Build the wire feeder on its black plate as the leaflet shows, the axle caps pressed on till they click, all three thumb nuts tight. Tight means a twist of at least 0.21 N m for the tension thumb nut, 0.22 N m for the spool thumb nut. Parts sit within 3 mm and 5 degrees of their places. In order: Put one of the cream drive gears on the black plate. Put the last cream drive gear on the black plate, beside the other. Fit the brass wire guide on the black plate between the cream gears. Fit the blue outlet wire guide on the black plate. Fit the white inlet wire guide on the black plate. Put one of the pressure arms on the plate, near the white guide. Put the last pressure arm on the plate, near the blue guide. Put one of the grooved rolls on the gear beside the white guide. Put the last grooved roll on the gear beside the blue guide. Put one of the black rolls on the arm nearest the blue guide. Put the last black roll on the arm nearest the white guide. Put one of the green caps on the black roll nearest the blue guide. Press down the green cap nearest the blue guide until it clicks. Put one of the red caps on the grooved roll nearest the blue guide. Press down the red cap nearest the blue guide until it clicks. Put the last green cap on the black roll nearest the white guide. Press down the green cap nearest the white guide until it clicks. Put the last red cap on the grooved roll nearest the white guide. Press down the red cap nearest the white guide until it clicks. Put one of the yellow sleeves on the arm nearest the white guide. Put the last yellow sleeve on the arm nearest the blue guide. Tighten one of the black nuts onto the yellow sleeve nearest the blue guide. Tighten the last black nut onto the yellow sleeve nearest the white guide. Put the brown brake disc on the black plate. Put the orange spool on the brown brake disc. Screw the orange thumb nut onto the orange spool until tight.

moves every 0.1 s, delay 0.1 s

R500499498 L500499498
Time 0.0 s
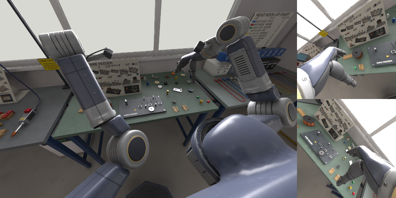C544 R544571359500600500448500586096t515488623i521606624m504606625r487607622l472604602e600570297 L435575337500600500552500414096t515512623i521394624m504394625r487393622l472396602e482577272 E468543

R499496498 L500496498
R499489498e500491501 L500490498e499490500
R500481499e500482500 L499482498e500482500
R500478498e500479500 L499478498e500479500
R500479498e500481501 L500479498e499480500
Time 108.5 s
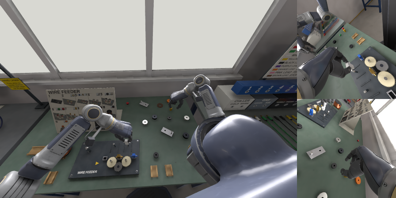C544 R542633360500600500401500513018t515524625i515570625m506543574r490541566l479539559e584613293 L464636303500600501400500508003t515465624i516440625m507456564r490459557l478459551e395605249 E468543

L456501479500494500500
L456505479500494500500e486506462
L459511480499495501500e489505464
L471519485499497501500e497508472
L483525491500498500500e503511481
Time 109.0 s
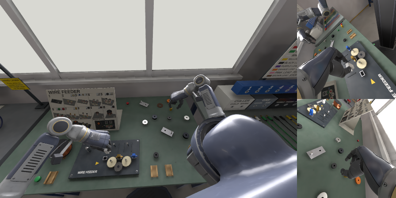C544 R542633360500600500401500513018t515524625i515570625m506543574r490541566l479539559e584613293 L440639292500600501400500497003t515466624i516440625m507455563r490458556l478458551e387610227 E468543

L492523496e504509489
L497516498
L499508499
hold
hold
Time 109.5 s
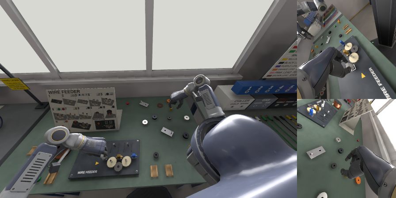C544 R542633360500600500401500513018t515524625i515570625m506543574r490541566l479539559e584613293 L435649290500600500400500495003t515466624i516440625m507455563r490458556l478458551e388614221 E468543

hold
L500499499500500499500
L499499500499499497500
L499501500
L500503499500500499500
L500504499
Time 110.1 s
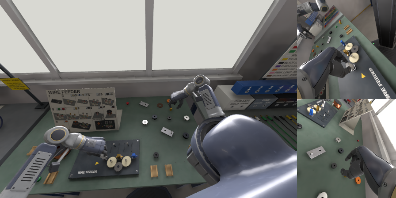C544 R542633360500600500401500513018t515524625i515570625m506543574r490541566l479539559e584613293 L435649290502600499400502494003t515466624i516440625m507455563r490458556l478458551e388614221 E468543

L500504499
L500504498
L500505498
L499505499
L499504499
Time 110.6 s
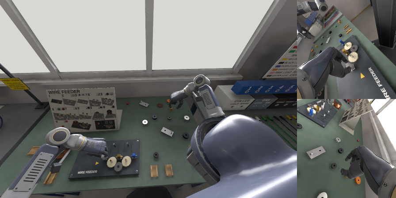C544 R542633360500600500401500513018t515524625i515570625m506543574r490541566l479539559e584613293 L435652290503600500400503494003t515466624i516440625m507455563r490458556l478458551e389615220 E468543

L500503499
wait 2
Lt501489497i502510497r500499500
L500501499t500496499i500504499
Lt500501500i500499500r500501500
Lt500502500i500498500r500501500
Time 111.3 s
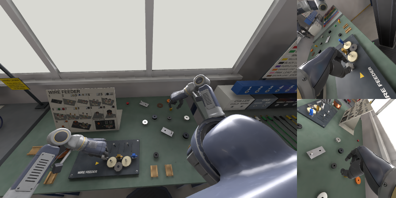C544 R542633360500600500401500513018t515524625i515570625m506543574r490541566l479539559e584613293 L435653291503600500400503494004t515466624i515439625m507455563r490458556l478458551e390616220 E468543

Lt500503500i500497500
Lt500503500i500497500
hold
Lt500502500m500501505r500502502l500501504
Rt500496501i500505502m500500505 Lt500502500m500501504r500501506l500501503
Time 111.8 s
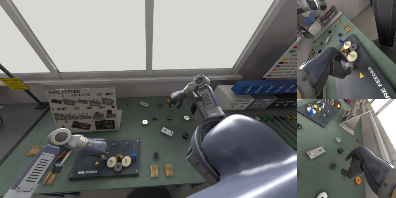C544 R542633360500600500401500513018t515524625i515570625m506543574r490541566l479539559e584613293 L435653290503600499400503494010t515470624i516436625m507455563r490459556l478458551e390616220 E468543

Rt499485502i501513502m499505523 Li499499500m500501508l501502506
Rt500473500i503526500m498527543 Lm500500505r500500504l500501503
Rt500472498i506527498m498556544 Lr500500502l500500503
Rt500478497i506519498m499551527 Lm500500502r500500502l500500502
Ri506510498m503537508 Lm500500502r500500502
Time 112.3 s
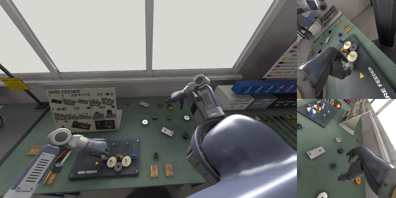C544 R542633360500600500401500513079t515496625i519599626m504581623r490541566l479539559e584613293 L435653290503600499400503494012t514472624i515434625m507456571r490460563l478460557e390616220 E468543

Ri503504499m502516500 Lr500500502
Lm499500502r500500502l501500501
hold
Lm500500502
R499499499500501500500t500508501i500496501m500496500 L499497498m500500501
R495500502500505500500t500516501i500488501m500488500 L499486498
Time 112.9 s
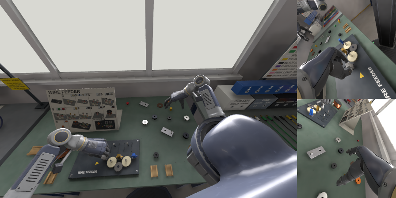C544 R542633360500600500401500513096t515488623i524605624m506606625r490541566l479539559e584613293 L435653290503600499400503494011t514472624i515434625m506457573r490460566l479460559e390616220 E468543

R490502505500510500500t500515501i500487501 L496474496500498500500
R486503507500514500500t500512500i500489500m500489500 L482473489500492500500
R483504509501517500500t500512500i500490500m500488500 L467478481500486500500e492495470
R482504510501518500500t500507500i500490500m500488500 L458486476500483500500e495498461
R482504510500518500500t500502500i500497500m500494500e494505500 L455492474499482500500e501502460
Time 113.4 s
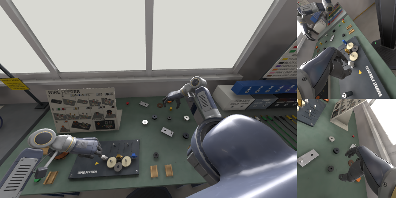C544 R536635364500600500406500533067t515508624i523588626m506590626r490541566l479539559e581616292 L427642286502600500402502483011t514472624i515434625m506457574r490460566l479460559e387614213 E468543

R482504510500518500500t500506500m500500499r500500499 L455494474499482500500e505503462
R483504511501518500500t500502500i500497500m500497500r499500500 L456494475500482501500e506501465
R483505511501519500500t500503500i500498500m500497500 L456495474499482501500e507500468
R483505511500519500500t501507499i500494499m500493499r500500498l500500498 L455495474499482500500e507498471
R483505510500518500500t501500500i500500499m500499500r500500501l500500501 L455495475500481500500e506497475
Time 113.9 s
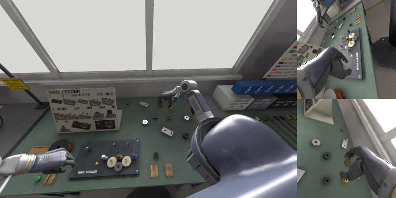C544 R528638370500600500421500561054t515514624i523583626m506583625r490540566l479539559e578619293 L405639274502600501412502453011t514472624i515434625m506457574r490460566l479460559e389615192 E468543

R482504510501518500500t500498500i500499500m501500500r500500501l500500501 L455495475500481501500e506497478
R483504511501518500500l500500501 L455494475499482501500e504495481
R483505511500518500500 L456494475499482501500e503494484
R483505511500519500500 L456495475500482501500e503494485
R483505511501519500500m499500500 L456495475500482501500e501493487
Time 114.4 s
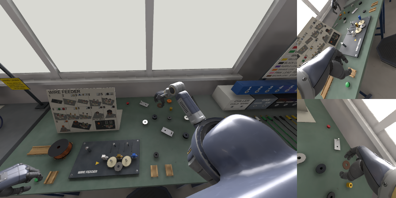C544 R518640377500600500447500585051t515514624i523580626m507580625r490540566l479539560e571621298 L379636261502600500434501424011t514472624i515434625m506457574r490460566l479460559e393613180 E468543

R483505510501518500500 L460495477499483501500e499493490
R483504510500518500500 L466496480499485501500e499493493
R484504511500518500500 L475496485500489501500
R484505511500518500500 L484497491500494501500
R484505511500519500500 L493499495500497501500
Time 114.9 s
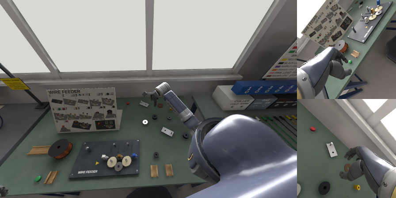C544 R507644385500600500483500599052t515514624i523580626m506580625r490540566l479539560e563621305 L356634248501600500463501407011t514472624i515434625m506457574r490460566l479460559e393609175 E468543

R483505511500519500500 L499499498
R483504511501518500500 L501499499500500500500
R483504511501518500500 L501499500
R484505511500518500500
R484505511500518500500
